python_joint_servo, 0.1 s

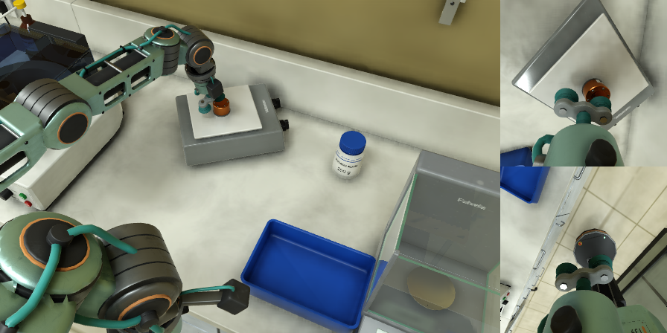R joints 142 -2 63 92 58 -51 7, 458 33 338, 0 0 -100, 0 -100 0, 40. L joints 98 33 -13 20 -19 -65 99, 683 635 149, 17 11 -98, 90 39 20, 40. Torso joints 767. Camera 500 -148 859, 22 60 -77, 94 -35 -1
right.servo_j([2.481, -0.038, 1.106, 1.611, 1.012, -0.890, 0.119])
right.gripper.move(0.040)
left.servo_j([1.717, 0.573, -0.219, 0.342, -0.334, -1.127, 1.725])
left.gripper.move(0.040)
torso.move(0.767)

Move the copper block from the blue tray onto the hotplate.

right.servo_j([2.480, -0.036, 1.107, 1.615, 1.012, -0.887, 0.121])
left.servo_j([1.835, 0.555, -0.321, 0.442, -0.417, -1.119, 1.792])
torso.move(0.768)
